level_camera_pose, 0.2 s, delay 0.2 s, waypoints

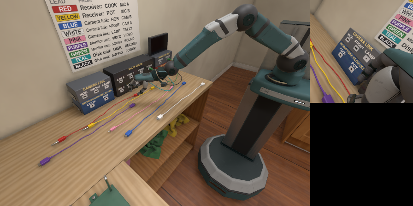R -111 448 677, -45 89 -5, -89 -45 11, 19, tips 15 24 124, 16 71 125, 7 43 74. Base. Camera 540, 0 62 79, 100 0 0
R472612419455589495411455511019t500500500i500500500m500500500 B500500500

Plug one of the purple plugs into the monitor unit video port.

R477618419451579463421478556018m499500500 B501500501
